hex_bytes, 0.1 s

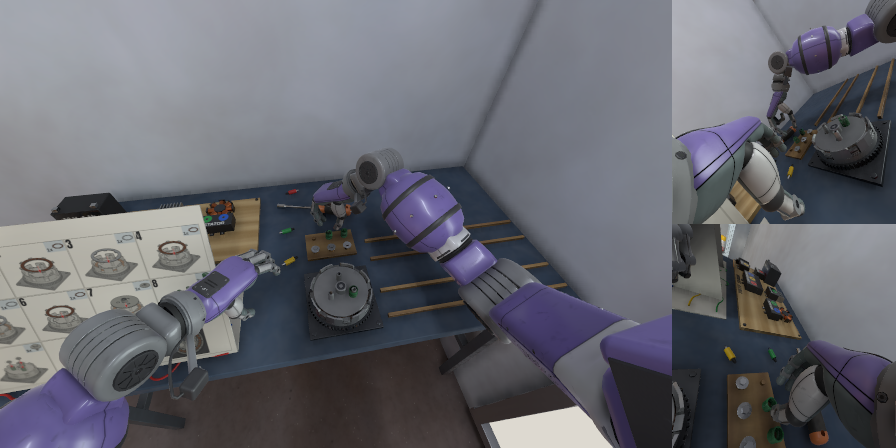R -17 466 432, -1 100 1, -87 -1 50, 28, tips 15 26 125, 24 69 126, 6 69 126, -10 40 66. L -140 427 223, 18 92 34, -44 39 -81, 70, tips 15 -4 125, 21 -89 125, 4 -89 125, -12 -90 122. Base. Camera 540, 0 74 68, 100 0 0

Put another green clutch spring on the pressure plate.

7FB80983B800818808B31800800800800800800800800800800800800800800800800800800454800800800800800800800800800800800800800800800
